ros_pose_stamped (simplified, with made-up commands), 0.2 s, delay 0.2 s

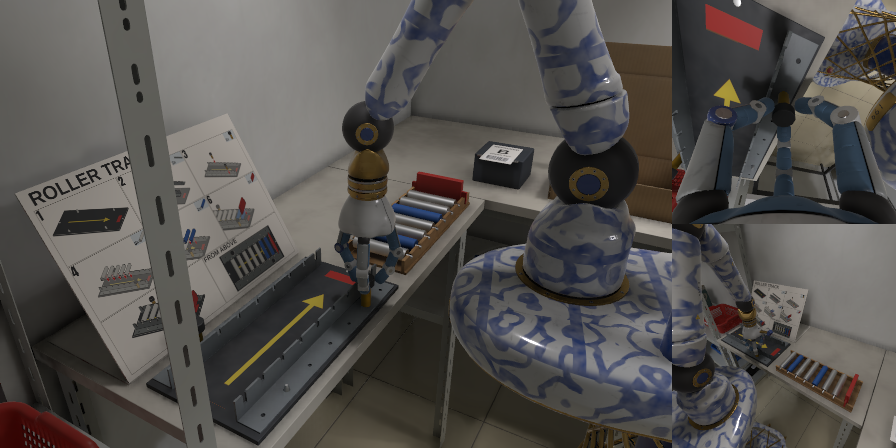R 367 37 65, -1 3 -100, -92 39 2, 28, tips 0 -21 147, 19 12 146, -20 11 147. Base. Camera 186 778 562, 26 -85 -46, -96 -29 -2
pose: {position: {x: 0.3670, y: 0.0367, z: 0.0649}, orientation: {x: -0.551, y: 0.835, z: 0.015, w: 0.005}}
gripper: {position: 0.0285}
thumb: {thumb_x: 0.0000, thumb_y: -0.0214, thumb_z: 0.1468}
index: {index_x: 0.0194, index_y: 0.0117, index_z: 0.1464}
middle: {middle_x: -0.0196, middle_y: 0.0114, middle_z: 0.1467}
base: {forward: 0.0000, left: 0.0000, turn_left: 0.000}

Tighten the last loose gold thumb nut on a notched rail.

pose: {position: {x: 0.3673, y: 0.0371, z: 0.0649}, orientation: {x: -0.588, y: 0.809, z: 0.013, w: 0.007}}
gripper: {position: 0.0105}
thumb: {thumb_x: 0.0000, thumb_y: -0.0195, thumb_z: 0.1468}
index: {index_x: 0.0167, index_y: 0.0094, index_z: 0.1465}
middle: {middle_x: -0.0184, middle_y: 0.0106, middle_z: 0.1470}
base: {forward: 0.0001, left: -0.0001, turn_left: 0.000}
